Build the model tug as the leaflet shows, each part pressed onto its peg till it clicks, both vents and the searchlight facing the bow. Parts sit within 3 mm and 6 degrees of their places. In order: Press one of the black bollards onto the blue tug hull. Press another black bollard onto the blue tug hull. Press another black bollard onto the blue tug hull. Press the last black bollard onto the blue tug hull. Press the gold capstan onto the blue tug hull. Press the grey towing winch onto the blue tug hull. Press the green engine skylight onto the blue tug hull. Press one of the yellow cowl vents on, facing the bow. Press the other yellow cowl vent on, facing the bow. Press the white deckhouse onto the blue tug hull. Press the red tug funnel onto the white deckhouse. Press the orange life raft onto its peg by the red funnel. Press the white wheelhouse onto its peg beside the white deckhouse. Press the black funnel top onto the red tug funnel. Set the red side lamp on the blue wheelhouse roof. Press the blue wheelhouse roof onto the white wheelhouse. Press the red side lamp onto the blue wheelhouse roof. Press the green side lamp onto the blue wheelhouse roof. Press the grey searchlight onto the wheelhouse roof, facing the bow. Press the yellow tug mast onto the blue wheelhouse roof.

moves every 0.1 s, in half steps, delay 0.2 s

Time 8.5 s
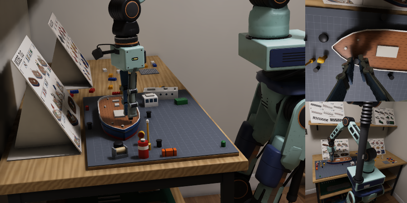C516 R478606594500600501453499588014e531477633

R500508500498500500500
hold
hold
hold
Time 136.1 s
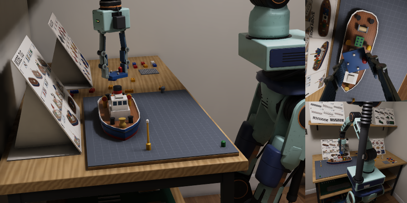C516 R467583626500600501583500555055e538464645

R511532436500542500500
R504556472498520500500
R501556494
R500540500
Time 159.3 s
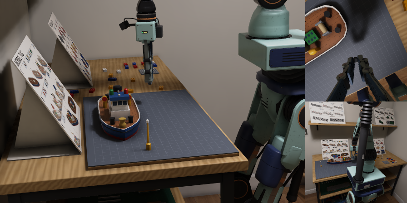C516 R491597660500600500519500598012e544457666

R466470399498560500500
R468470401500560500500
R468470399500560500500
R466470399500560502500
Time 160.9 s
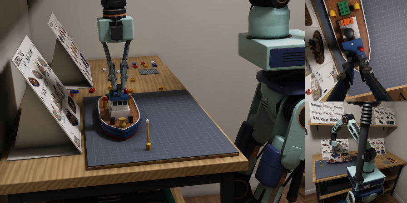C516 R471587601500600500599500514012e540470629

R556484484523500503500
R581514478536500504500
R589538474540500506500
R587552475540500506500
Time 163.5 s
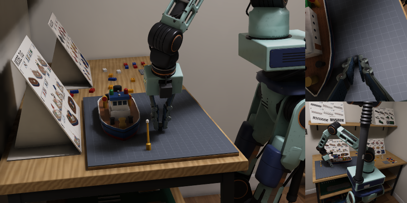C516 R499615593493591542599500515012e554488599

hold
R500502500
R500504500
R500504500
hold
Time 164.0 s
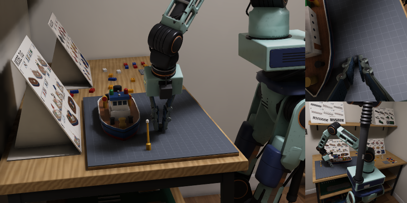C516 R499616593493591542599500515012e554489599

hold
R500502500
R500500500500500500513
hold
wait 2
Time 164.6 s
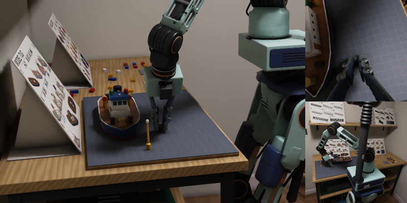C516 R499616593493591542599500515012e554489599

hold
hold
R499480504472490494500
R500464508446480487500
R499462513442480486500
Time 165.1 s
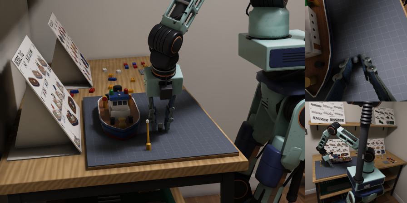C516 R499616593493591542599500515025e554489599

R499478506452484486500
R498490500472490492500
R498496500489496496500
hold
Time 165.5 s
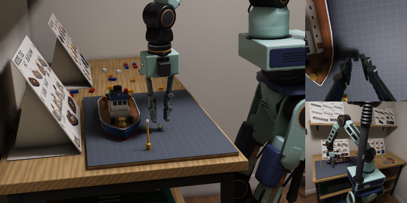C516 R499610594499600505596500528025e545471622

hold
R498506500500514500500
R498512498500526500500
R500518498500520500500
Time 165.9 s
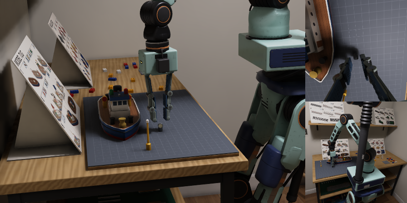C516 R499609594500600500595500530025e544470625

R502520500
R500520500
R500518500
R500512500
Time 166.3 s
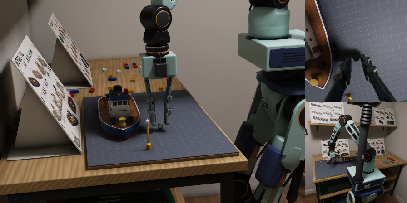C516 R499613594500600500598500518025e543472623

hold
hold
R500498500500500500475
hold
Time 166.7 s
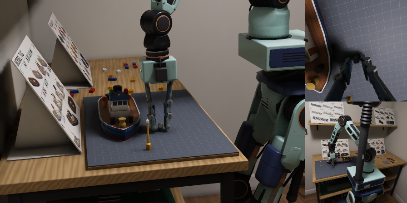C516 R499615594500600500598500518025e542474622

R500500500
hold
hold
hold
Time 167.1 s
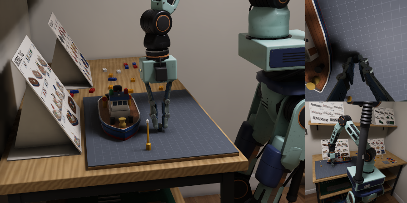C516 R499615594500600500598500518013e542474622

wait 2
R500476500
R498450500
R494424501
R484410503
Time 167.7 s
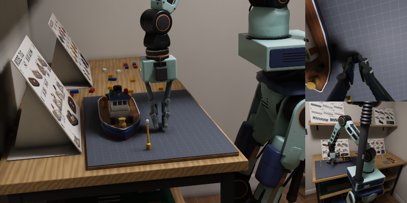C516 R499613594500600500598500518012e543472623

R461414509
R436426516500502500500
R418442520500504498500
R412452519500504500500
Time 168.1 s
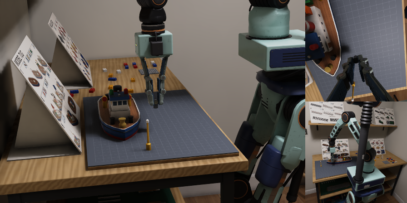C516 R495596595499600500598501518012e549464629

R418470518502504500500
R432486517
R454504512500502502500
R475516506
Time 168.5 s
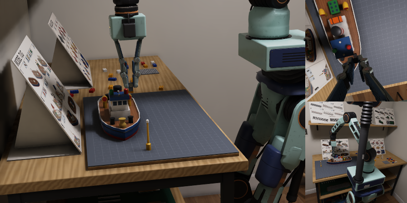C516 R477585599501600500599499515012e543467632

R492516502
R498506498
hold
hold
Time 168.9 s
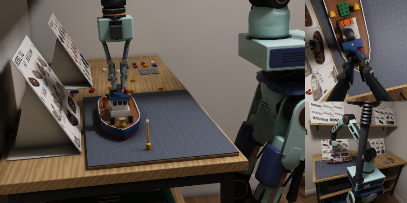C516 R471587601500600501599500514012e539470632

R502504500
R502506500500502500500
R500510500
R500512500
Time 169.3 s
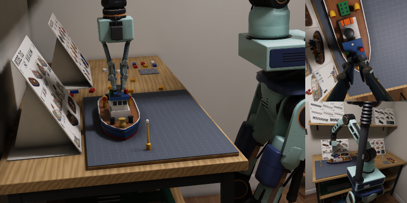C516 R471587601500600500599500514012e539470631

hold
hold
hold
R501512504
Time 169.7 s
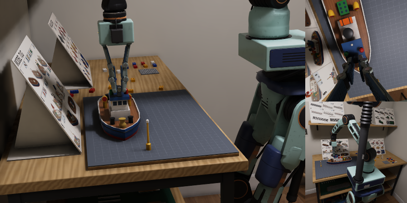C516 R471589601500600500599500513012e538471631

R500522508
R502522508
hold
hold
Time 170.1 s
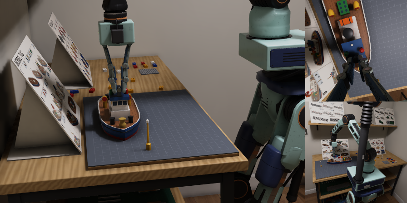C516 R471590601499600500599501513012e538471631

R501508504
R500498500
R500496500
hold
hold
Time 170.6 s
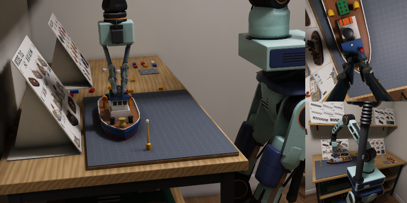C516 R471590601500600500599500513012e538471631

R500498500500500500510
R500500500500500500509
hold
R500502500
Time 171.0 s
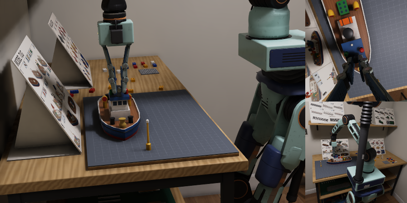C516 R471590601500600500599500513015e538471631

hold
hold
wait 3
R502478498
R505458493500498500500e511482512
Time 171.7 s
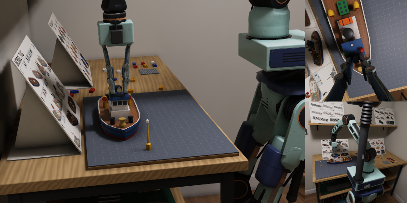C516 R471590601500600500599500513022e538471631

R516456470500492500500
R527468445500486500503
R537492424500482500500
R538512420500480500500
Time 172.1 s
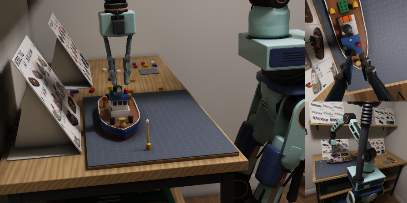C516 R472583598500600500599500515022e540468632

R540524420500480500500
R540526420500480500500
R540526420500482500500
R536528422500482500500
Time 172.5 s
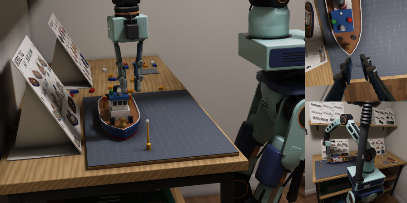C516 R480584581500600500596500529025e543470625

R531530434500484500500
R525530447498486500500
R517526466498492500500
R510522481498496500500
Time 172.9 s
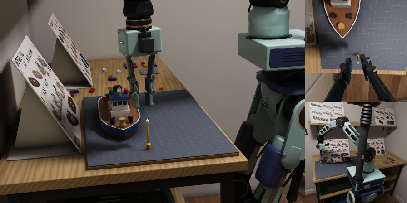C516 R489591563500600501590500543025e544476616

R502514491
hold
hold
hold
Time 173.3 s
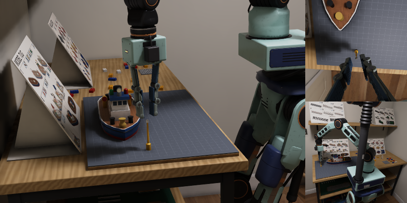C516 R490595560500600500589500546024e544480613

hold
R500526502
R500552502
R500564500
R500562500
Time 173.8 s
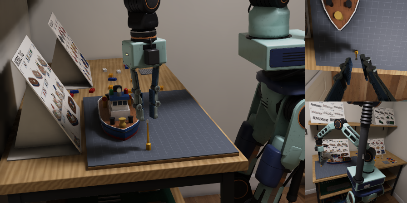C516 R490597560500600500589500546025e543480613

R500562500
R500558500
R500544500500500500500
R500524500
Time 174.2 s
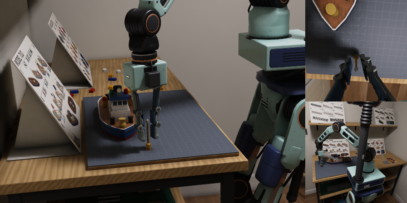C516 R491612560500600500589500546025e540487609

R500510500
hold
hold
R500498500500500500475
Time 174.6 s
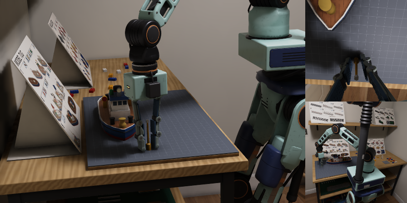C516 R491617560500600500589500546025e539491608

hold
hold
hold
hold
hold
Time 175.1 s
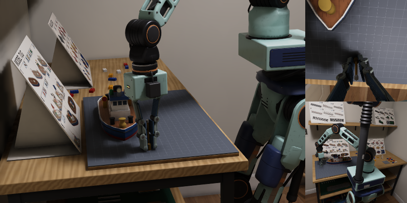C516 R491617560500600500589500546013e539491608

hold
hold
R495480507500502500500
R492458518500504500500
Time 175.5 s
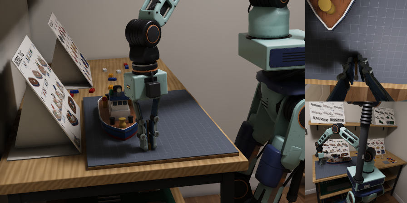C516 R491617560500600500589500546012e539491608

R484440540500506500500
R478438558500510500500
R472438568500514498500
R471442572502514498500
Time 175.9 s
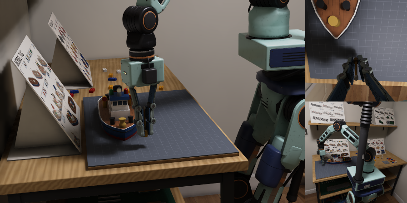C516 R488607566499600500591501542012e540485612

R469442572502514500500
R467442575502514500500
R469444574502514500500e501466549
R467444575500514500500
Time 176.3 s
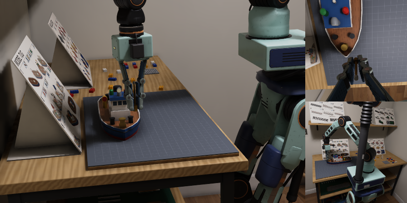C516 R482596579500600500594501534012e541475622

R469446574500514500500
R469448574500514500500
R468464577502516498500
R467484575502514498500
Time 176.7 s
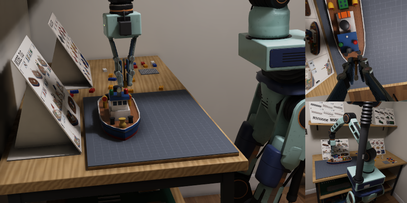C516 R475582598499600499598501522012e542467632

R478520548502510500500
R492550520
R498552502
R500536500
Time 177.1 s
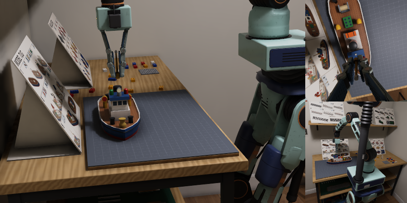C516 R469582611500600500599500513012e540466638

R500516500
hold
hold
hold
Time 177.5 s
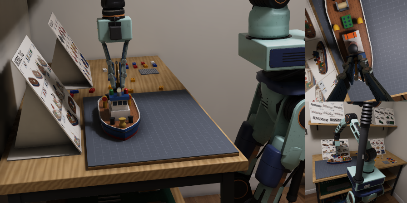C516 R469589611500600501599500513012e537469636

R500504502
R500508502
R500512500
R500512500
R500508500
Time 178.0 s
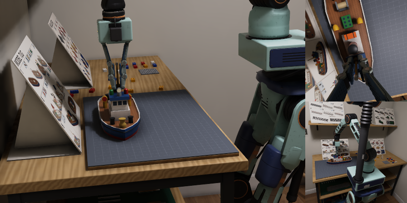C516 R469590611500600501599500513012e537469636

hold
hold
R502512500
R503522497
R503522497
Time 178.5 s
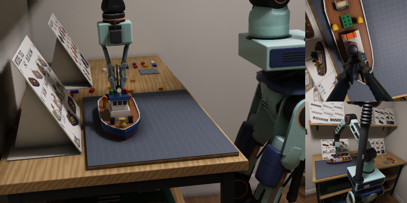C516 R469591611500600500599500513012e536470636

R504520499500500498500
hold
hold
R502508500
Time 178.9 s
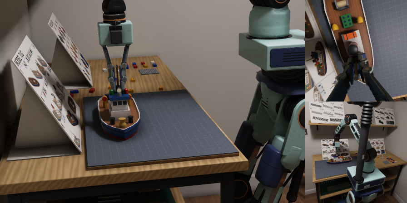C516 R469591611499600500599501513012e536470636

R500498500
R500496500
hold
hold
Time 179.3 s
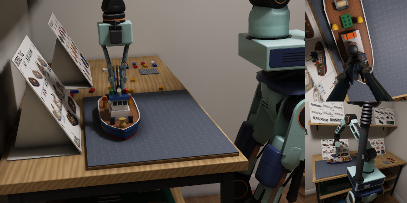C516 R469591611500600500599500513012e536470636

R500498500
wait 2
R500500500500500500510
R500500500500500500508
hold
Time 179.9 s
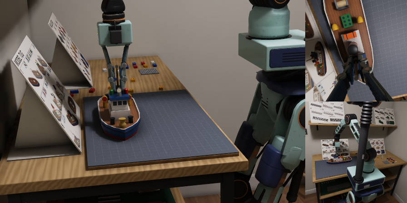C516 R469591611500600500599500513012e536470636

hold
hold
R500480500
R500454500
R500428500
